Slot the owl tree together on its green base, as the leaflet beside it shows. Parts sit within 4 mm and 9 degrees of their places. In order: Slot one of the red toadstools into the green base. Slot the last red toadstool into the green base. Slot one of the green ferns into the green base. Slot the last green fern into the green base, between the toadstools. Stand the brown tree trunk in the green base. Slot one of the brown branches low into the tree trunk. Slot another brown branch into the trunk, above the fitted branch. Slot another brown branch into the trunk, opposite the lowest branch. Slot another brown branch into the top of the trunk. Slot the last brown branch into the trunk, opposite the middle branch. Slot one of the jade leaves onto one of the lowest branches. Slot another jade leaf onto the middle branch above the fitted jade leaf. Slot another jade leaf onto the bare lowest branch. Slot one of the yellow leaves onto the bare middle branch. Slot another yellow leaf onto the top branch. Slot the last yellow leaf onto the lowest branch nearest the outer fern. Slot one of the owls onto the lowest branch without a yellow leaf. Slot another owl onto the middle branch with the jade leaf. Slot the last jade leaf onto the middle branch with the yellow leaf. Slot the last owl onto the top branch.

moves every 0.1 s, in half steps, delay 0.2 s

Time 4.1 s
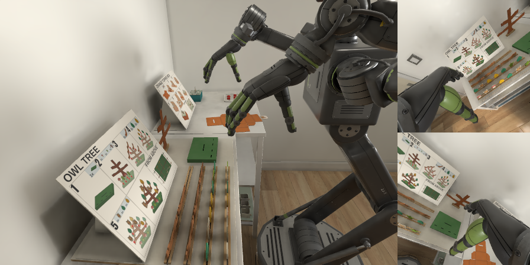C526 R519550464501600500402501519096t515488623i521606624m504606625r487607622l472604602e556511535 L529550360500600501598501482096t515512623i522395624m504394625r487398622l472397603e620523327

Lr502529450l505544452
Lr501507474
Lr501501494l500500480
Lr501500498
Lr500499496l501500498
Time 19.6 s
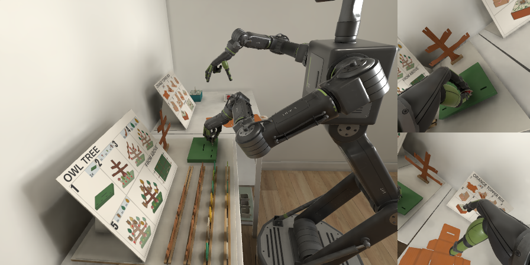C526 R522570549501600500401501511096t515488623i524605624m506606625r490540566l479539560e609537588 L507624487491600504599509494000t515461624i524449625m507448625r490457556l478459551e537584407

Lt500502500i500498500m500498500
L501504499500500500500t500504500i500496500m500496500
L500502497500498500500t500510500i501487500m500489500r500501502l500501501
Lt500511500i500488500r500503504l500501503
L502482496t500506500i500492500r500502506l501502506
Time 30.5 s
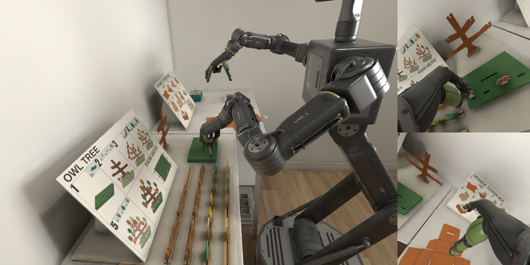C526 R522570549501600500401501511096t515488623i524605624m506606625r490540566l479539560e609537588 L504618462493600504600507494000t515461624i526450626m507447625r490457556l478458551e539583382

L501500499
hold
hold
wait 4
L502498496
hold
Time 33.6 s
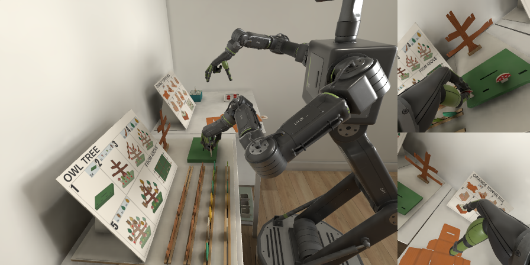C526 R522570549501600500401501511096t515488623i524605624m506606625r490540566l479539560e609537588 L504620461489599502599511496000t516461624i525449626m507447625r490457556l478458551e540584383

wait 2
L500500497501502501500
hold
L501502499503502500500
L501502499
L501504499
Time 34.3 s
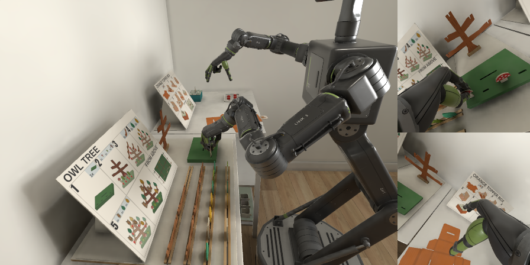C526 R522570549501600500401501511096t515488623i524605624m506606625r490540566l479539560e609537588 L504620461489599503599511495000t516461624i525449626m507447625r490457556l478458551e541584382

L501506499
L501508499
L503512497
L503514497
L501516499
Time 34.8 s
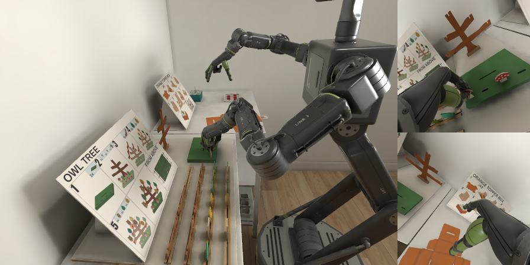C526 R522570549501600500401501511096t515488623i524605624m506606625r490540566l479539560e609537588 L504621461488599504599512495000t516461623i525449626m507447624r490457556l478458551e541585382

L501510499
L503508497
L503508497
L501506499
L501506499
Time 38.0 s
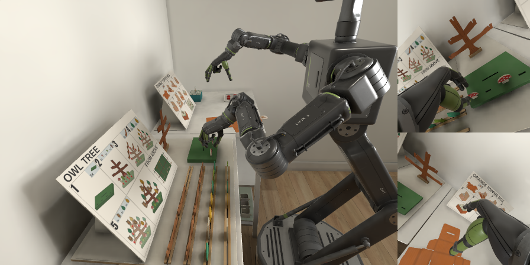C526 R522570549501600500401501511096t515488623i524605624m506606625r490540566l479539560e609537588 L506613459489599503599511494021t515471624i524435625m507436625r490459562l478461556e540582378

L550498419497506494500r500500502l500499501
L542508434497506494500r500500502
L530518450497504494500r500500502l500499501
L515524472
L507524490l501500501
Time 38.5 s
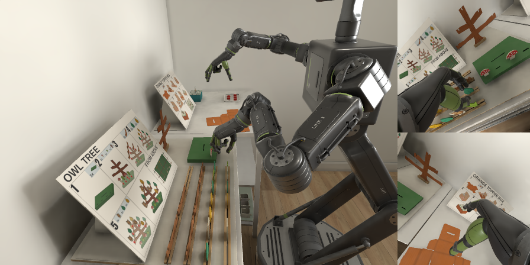C526 R522570549501600500401501511096t515488623i524605624m506606625r490540566l479539560e609537588 L518613439494600502599506488020t515471624i524435625m507436625r490459565l478461559e550579359

L503516497
hold
hold
hold
L503514500
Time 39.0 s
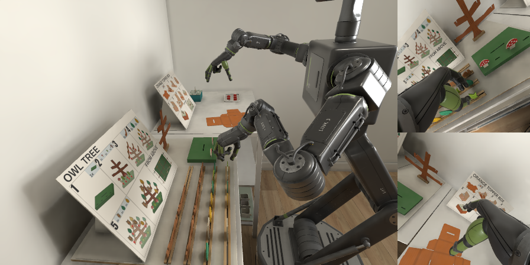C526 R522570549501600500401501511096t515488623i524605624m506606625r490540566l479539560e609537588 L519617437495600501599505488020t515471624i524435625m507436625r490459566l479461560e551580357

L503530500501502501500
L503538500
L501536499e507506496
L501530499
L500520497
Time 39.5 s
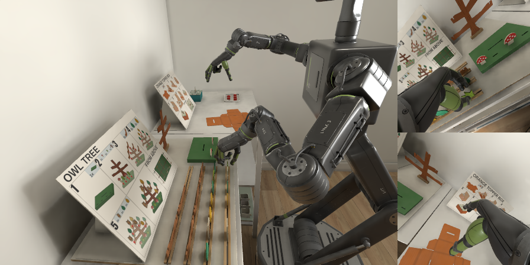C526 R522570549501600500401501511096t515488623i524605624m506606625r490540566l479539560e609537588 L520625437495600501599505487020t515471624i524435625m507436625r490459566l479461560e554582357

L501510499
hold
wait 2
Lt500496501i500503501m499505500
hold
Lt500496500i500504500m500506500
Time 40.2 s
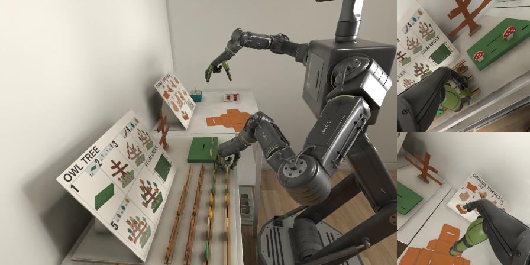C526 R522570549501600500401501511096t515488623i524605624m506606625r490540566l479539560e609537588 L519628437495600501599505487019t515470624i524436625m507437626r490459566l479461560e554583357

Lt500494500i500506500m500506500
Lt500494500i500506500m500505500
Lt500495500i500506500m500506500
Lt500494500i500507500m500505500
Lt500497499i500504499m500501499
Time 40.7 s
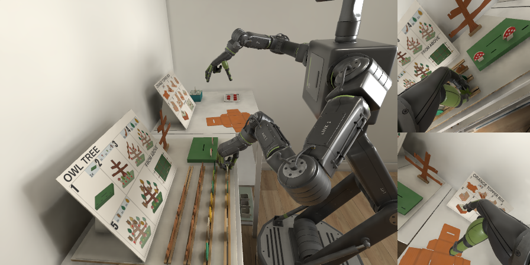C526 R522570549501600500401501511096t515488623i524605624m506606625r490540566l479539560e609537588 L519628437495600501599505487003t515462625i524443626m506446626r490459566l479461560e554583357

Lt501491497i499504498m500503498r500500499l500500499
Lt502484493i498506496m499506495r500500497l500500497
Lt502479491i498508496m499510494l501500497
Lt502481492m499510495r500500497
Li498509497r500500497l501499497
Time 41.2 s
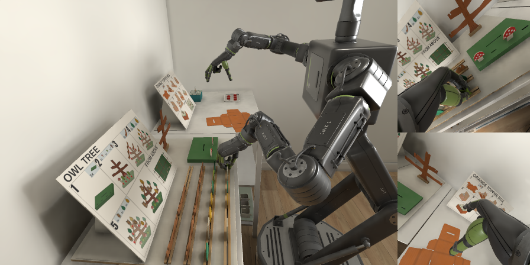C526 R522570549501600500401501511096t515488623i524605624m506606625r490540566l479539560e609537588 L519628437495600501599505487000t515459624i524446625m506447625r490459564l479461557e554583357

hold
L501492499r500500497
L501480499r500499497l500500498
L501470499
L501466499
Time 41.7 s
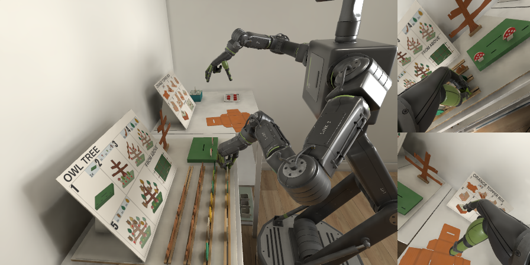C526 R522570549501600500401501511096t515488623i524605624m506606625r490540566l479539560e609537588 L519626437495600501599505487000t515459624i524446625m506447625r490459560l479460554e554582357

L503468497r500499498l500499498
L501472499
L501482499
Lr500499498l500499499
hold
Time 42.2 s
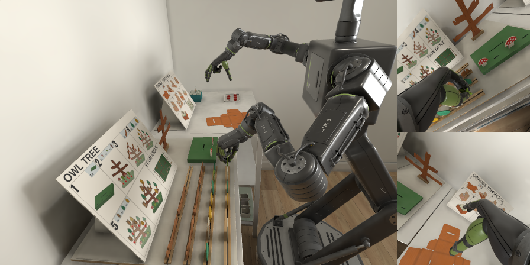C526 R522570549501600500401501511096t515488623i524605624m506606625r490540566l479539560e609537588 L519619437495600501599506487000t515459624i524446625m506447625r490458557l479459551e552580357

hold
hold
L500476506
L498456518
L492460551
L488476582e450510587
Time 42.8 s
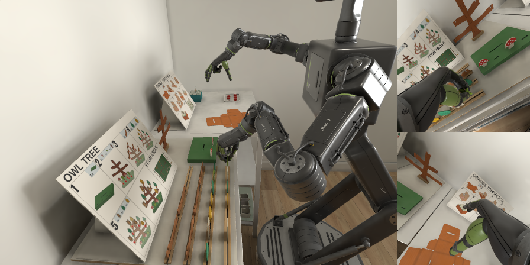C526 R522570549501600500401501511096t515488623i524605624m506606625r490540566l479539560e609537588 L519615438495600502599506487000t515459624i524446625m506447625r490457556l478459551e550580359

L485484598500502500500e450508603
L483486603501502501500e459506606
L483488603e467504606
L484488601e474500605
L484492601e482496601
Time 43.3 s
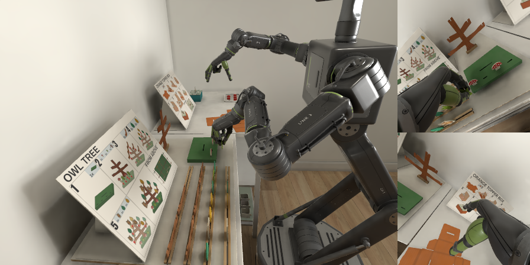C526 R522571549501600500401501511096t515488623i524605624m506606625r490540566l479539560e609537588 L515610462495600502599505486000t515459624i524446625m506447625r490457556l478459551e538582386

L484498601503502503500e490494596
L485510596e498496586
L486522589
L490534569
L494540546
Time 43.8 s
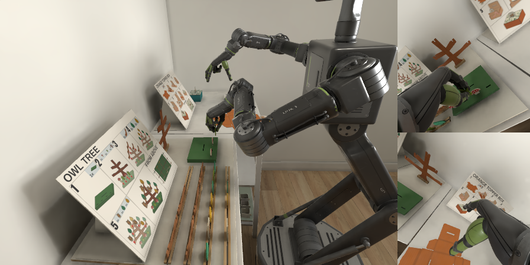C526 R522571549501600500401501511096t515488623i524605624m506606625r490540566l479539560e609537588 L510611489494600502599506486000t515459624i524446625m506447625r490457556l478459551e536581411

L498538521
L500526506503502500500
L500514497
L500508497
L501504499
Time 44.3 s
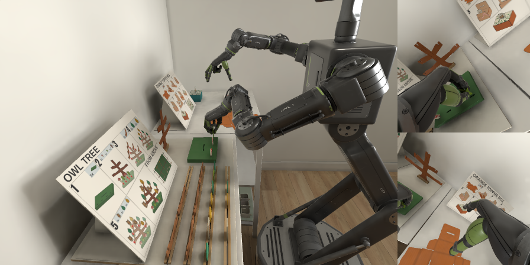C526 R522570549501600500401501511096t515488623i524605624m506606625r490540566l479539560e609537588 L509620499494600503599506485000t515459624i524446625m506447625r490457556l478459551e539583416

hold
hold
hold
hold
L502498496499498501500
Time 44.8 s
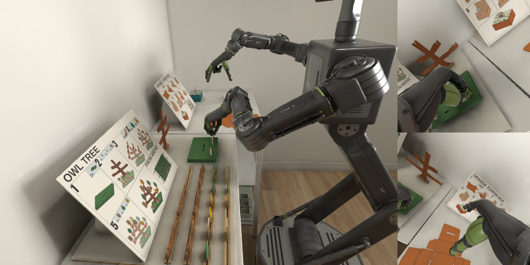C526 R522570549501600500401501511096t515488623i524605624m506606625r490540566l479539560e609537588 L509621499494600504599506485000t515459624i524446625m506447625r490457556l478459551e539584417

L503500497499496501500
L501502499499496501500
L501502499
L501502499
L502502496
L502502496
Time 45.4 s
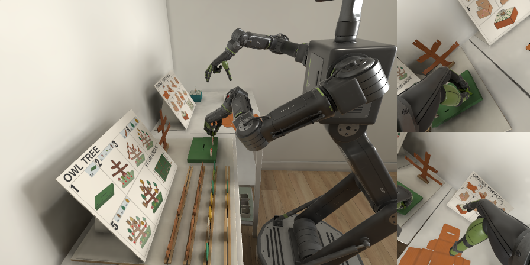C526 R522570549501600500401501511096t515488623i524605624m506606625r490540566l479539560e609537588 L509622499493600502599507487000t515459624i524446625m506447625r490457556l478459551e539584418

L500502497
L501502499
L501502499
L501504499
L501506499
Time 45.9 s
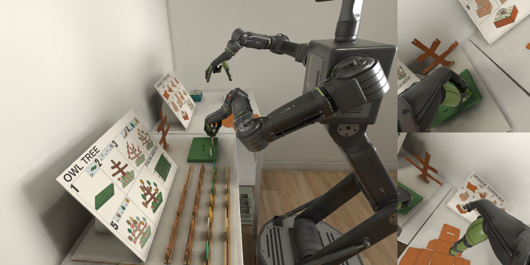C526 R522570549501600500401501511096t515488623i524605624m506606625r490540566l479539560e609537588 L509623498493600502599507487000t515459624i524446625m506447625r490457556l478459551e539585417

L503508497
L503508497
L500508497
L500508497
L501508499
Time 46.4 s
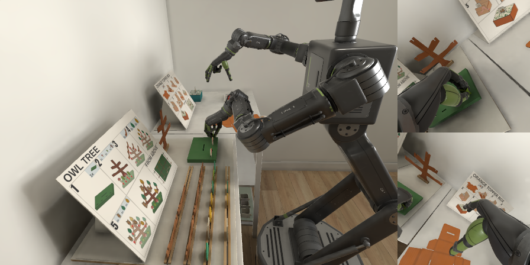C526 R522570549501600500401501511096t515488623i524605624m506606625r490540566l479539560e609537588 L509625499493600502599507487000t515459624i524446625m506447625r490457556l478459551e540586417

L501508499
hold
L502504496
hold
hold
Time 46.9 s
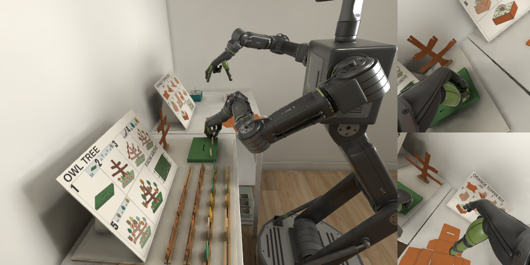C526 R522570549501600500401501511096t515488623i524605624m506606625r490540566l479539560e609537588 L509627499493600502599507487000t515459624i524446625m506447625r490457556l478459551e540586417

L501498499
hold
hold
hold
hold
hold
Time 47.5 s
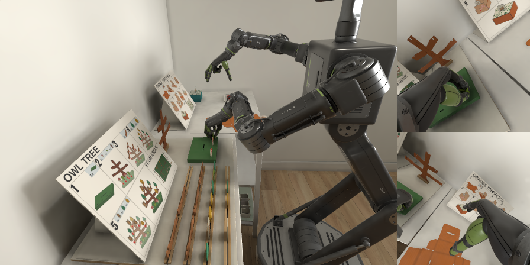C526 R522570549501600500401501511096t515488623i524605624m506606625r490540566l479539560e609537588 L509627499493600502599507487000t515459624i524446625m506447625r490457556l478459551e540586417

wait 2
Lt502483494i498508497m499510495
L501502499500502500500t501492498i499504499m499505498
L500504497t500501500i500499500m500499500
L502506496t500502500i500497500m500497500
L502506496500498500500t500504500i500495500m500495500
Lt500510500i501490500m500489500r500501502l500501502
L500498497t500513500i500491500r500501503l500501503
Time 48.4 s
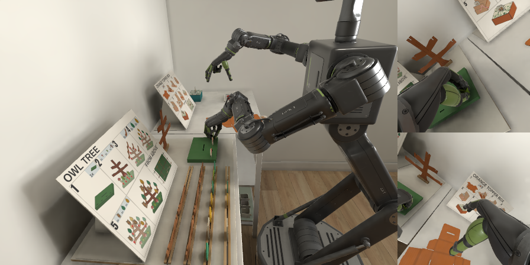C526 R522570549501600500401501511096t515488623i524605624m506606625r490540566l479539560e609537588 L509627499493600502599507486001t515461624i524444625m506445625r490457556l478459551e541586417

L500480497t500514500i500494500m500494500r500502507l501502506
L503460497t500512501l500500504
L503442492t500502500i499500500l500501502
L502440479t500497501r500500502l500500502
L497456446r500500502e483486455
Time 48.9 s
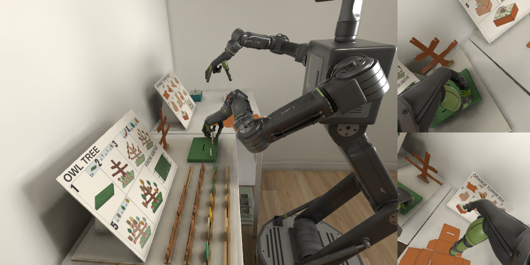C526 R522571549501600500401501511096t515488623i524605624m506606625r490540566l479539560e609537588 L509622498493600502599507487025t515475624i524435625m506435625r490460562l478460556e539584417

L498478415e486494426
L496488398r500500502l500500502
L497492394
L497496394499500499500
L496496395l501500501e513492401
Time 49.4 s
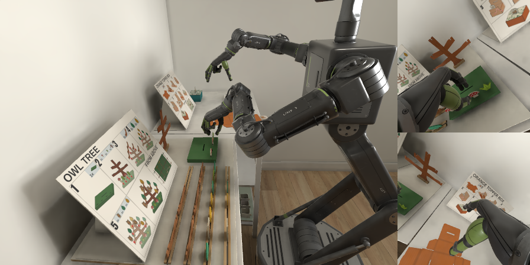C526 R522570549501600500401501511096t515488623i524605624m506606625r490540566l479539560e609537588 L508613480493600503599507487021t515471625i523435625m506435625r490460565l478461558e537583397

L496494395499498499500e517486400
L496494395e524482399
L497496394
L496494395499500499500
L497494397
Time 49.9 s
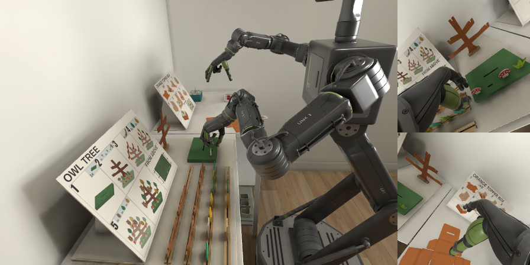C526 R522570549501600500401501511096t515488623i524605624m506606625r490540566l479539560e609537588 L507613452493600502599507488021t515471625i523435625m506435625r490460566l479461560e543580369

L497496402
L498506418
L497514438
L499522463500500497500
L501524486
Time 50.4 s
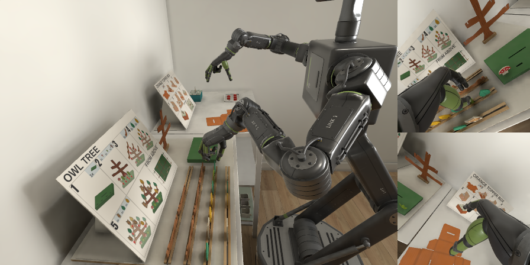C526 R522570549501600500401501511096t515488623i524605624m506606625r490540566l479539560e609537588 L506613427494600501599506488021t515471625i523435625m506435625r490460566l479461560e556573348

L501516499
hold
hold
hold
L501498499
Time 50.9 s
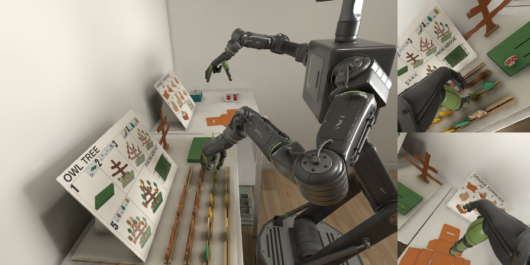C526 R522570549501600500401501511096t515488623i524605624m506606625r490540566l479539560e609537588 L505617424495600501599505488021t515471625i523435625m506435625r490460566l479461560e557573347

L501500499
L501514499500498503500
L501528499e503506500
L503534500
L501532499
L501528499
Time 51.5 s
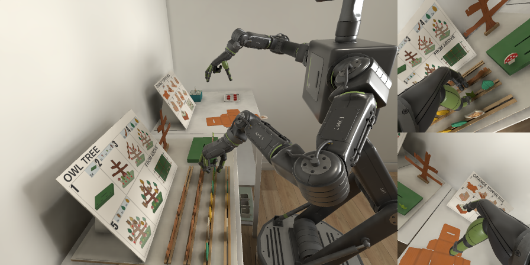C526 R522570549501600500401501511096t515488623i524605624m506606625r490540566l479539560e609537588 L505622424494600501599506489021t515471625i523435625m506435625r490460566l479461560e558575347

L503520497
L501508499
hold
L501498499
hold
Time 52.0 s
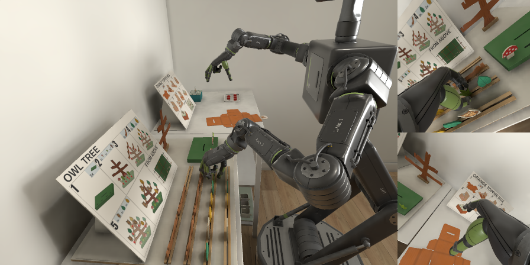C526 R522570549501600500401501511096t515488623i524605624m506606625r490540566l479539560e609537588 L505627424494600501599506489021t515471625i523435625m506435625r490460566l479461560e559577348

hold
Lt500494500i500505500m500505500
hold
Lt500494500i500505500
Lt500494500i500505500m500505500
Lt500494500i500505500m500505500
Lt500494500i500505500m500505500
Lt500494500i500506500m500505500
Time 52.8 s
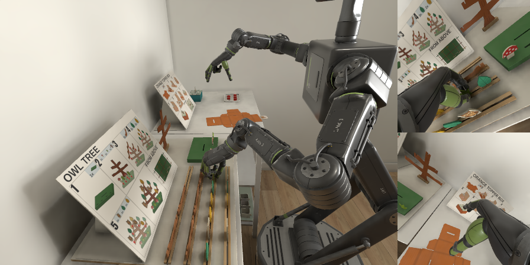C526 R522570549501600500401501511096t515488623i524605624m506606625r490540566l479539560e609537588 L505627423494600501599506489005t515463625i524443626m506443625r490460566l479461560e559577347

Lt500498499i500506500m500505500
Lt500493498i500502499m500502499
Lt501485494i498505497m499504497r500500498l500500498
Lt502477491i497508495m499506495r500500497
Lt503477490i498508495m499508495l500500497
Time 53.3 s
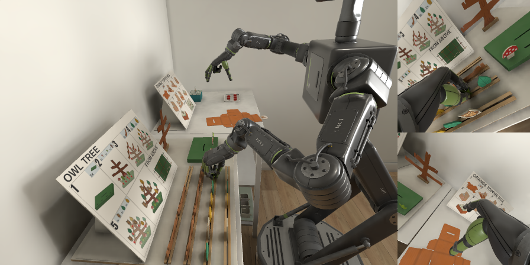C526 R522570549501600500401501511096t515488623i524605624m506606625r490540566l479539560e609537588 L505627423494600501599506489000t515460625i524447627m506446625r490460565l479461559e559577347

Lt503479491i498511495m500510495r500500497
Lt503480492r500500497l501499498
L501492499l501499498
L501480499r500500497l501499498
L501470499
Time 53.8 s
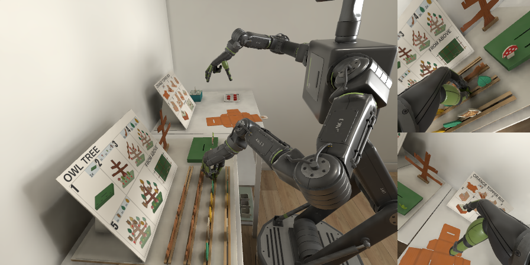C526 R522570549501600500401501511096t515488623i524605624m506606625r490540566l479539560e609537588 L505626423494600501599506489000t515458624i524446626m507445625r491460561l479460555e559576347

L503464500r499500497l500500498
L501466501
L500472500r499499498l500500498
L501482499
hold
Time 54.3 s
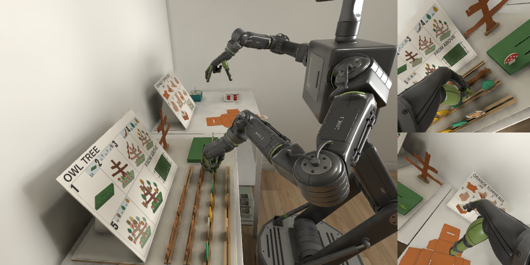C526 R522570549501600500401501511096t515488623i524605624m506606625r490540566l479539560e609537588 L505619424494600501599506489000t515458624i524446626m507445625r490460558l479459553e557574347

Lr500499499l500499499
hold
hold
Lr500498499
hold
L501498501
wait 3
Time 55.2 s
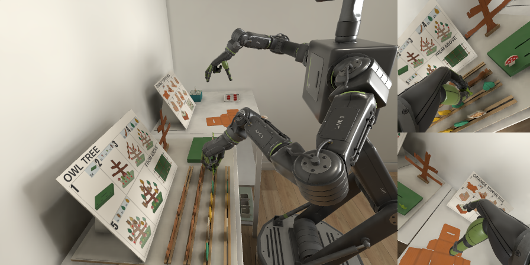C526 R522570549501600500401501511096t515488623i524605624m506606625r490540566l479539560e609537588 L505618424494600501599506489000t515458624i524446626m507445625r490457556l478458551e557574347

L503476506
L503456519
L502458550
L502472579e445518573
L503482595500498503500e441522590
L503486598e446522595
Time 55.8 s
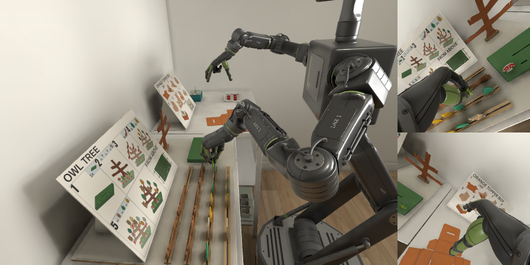C526 R522570549501600500401501511096t515488623i524605624m506606625r490540566l479539560e609537588 L506611431494600501599506489000t515458624i524446625m508445625r490457556l478458551e549575356

L504490599e453520603
L506492601e460516605
L504504599501500501500e472516602
L503520592500498503500t504480492m498511495e485518593
L504534570e497520568
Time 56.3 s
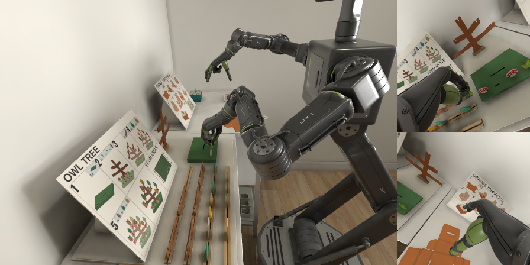C526 R522571549501600500401501511096t515488623i524605624m506606625r490540566l479539560e609537588 L506609459493600501599507489000t515458624i524446625m508445625r490457556l478458551e538580383

L504544545501500501500e505520541
L502540520
L501526504
L501516499
L501508499t501479492m499508496
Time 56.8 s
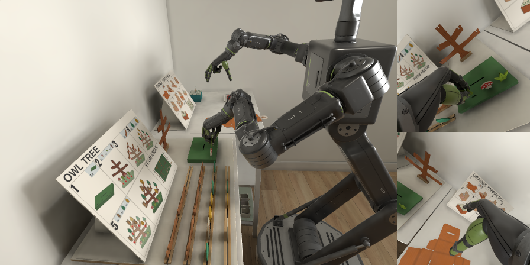C526 R522571549501600500401501511096t515488623i524605624m506606625r490540566l479539560e609537588 L506619473492600501599508490000t518459625i524446626m507447625r490457556l478458551e538585394

hold
hold
hold
Lt500479491
hold
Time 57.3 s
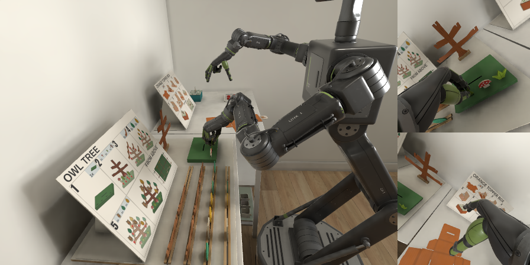C526 R522570549501600500401501511096t515488623i524605624m506606625r490540566l479539560e609537588 L506620473492600501599508490000t517459625i524446626m506447625r490457556l478458551e539585394

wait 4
L502498496
hold
Lt499479492
hold
hold
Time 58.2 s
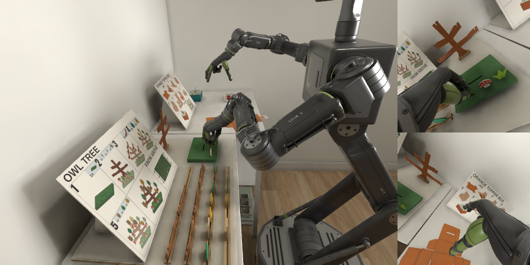C526 R522570549501600500401501511096t515488623i524605624m506606625r490540566l479539560e609537588 L506620473492600501599508490000t517459625i524446626m506447625r490457556l478458551e539585393

L500498497497502497500
L499500499493504495500
L499500499492506494500
L500500500492506494500
L500500500494504497500t498479491m499508496
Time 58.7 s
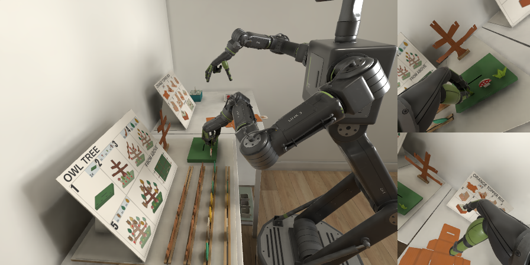C526 R522570549501600500401501511096t515488623i524605624m506606625r490540566l479539560e609537588 L506621473495600497599505487000t517459625i524446626m506447625r490457556l478458551e538585394

L501500499
hold
hold
hold
hold
hold
